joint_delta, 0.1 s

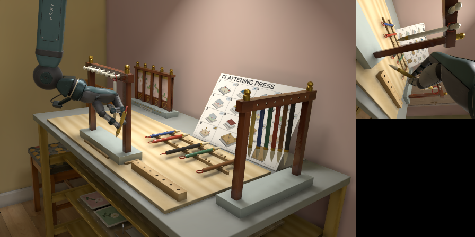R joints -4 52 135 -71 -38, 537 27 170, 53 -33 -78, 78 55 30, 0, tips 15 37 124, 16 58 125, 7 45 62. Torso joints 782. Base. Camera 535 -933 462, 17 95 -28, 98 -17 5

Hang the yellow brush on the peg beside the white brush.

R466513529427422500t501512496i502488496m500500500 B500500500
